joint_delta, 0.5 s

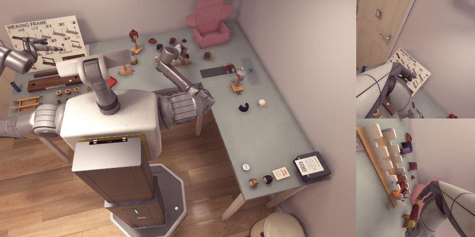R joints 32 28 -34 90 -17 -85 16, 715 -344 895, 11 -74 -67, 99 10 5, 48, tips 11 7 134, 16 95 135, 7 48 68, -11 46 61. L joints 8 74 22 132 -122 71 -62, 542 340 1198, 66 -62 -43, -63 -76 14, 104, tips 9 10 133, 25 -112 135, 6 -113 135, -11 -113 131. Torso joints 741. Base. Camera -411 -188 1954, 53 -4 -85, -9 -100 -1

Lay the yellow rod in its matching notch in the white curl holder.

R588381435377455465545485t501528497i502473497m500500500r500500500 L500500500501500500500500 B500500500
